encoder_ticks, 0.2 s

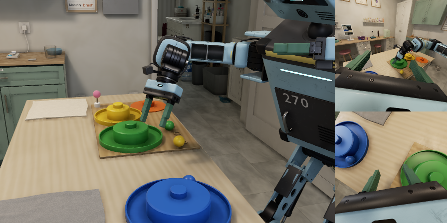R joints 120 58 -86 115 -108 70 43, 564 -240 121, 49 16 -85, 31 -95 0, 64. L joints 85 36 -19 143 -114 65 18, 413 74 369, 53 -85 -7, -84 -51 -19, 110. Torso joints 380. Base. Camera 1109 558 493, -57 -75 -33, -80 60 2
3412,2704,1067,3359,817,2843,2532,64,3014,2462,1827,3677,755,2787,2253,110,380,0,0,2048

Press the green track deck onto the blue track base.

3412,2773,1084,3362,835,2858,2510,64,3013,2462,1827,3677,755,2787,2253,110,380,0,0,2048
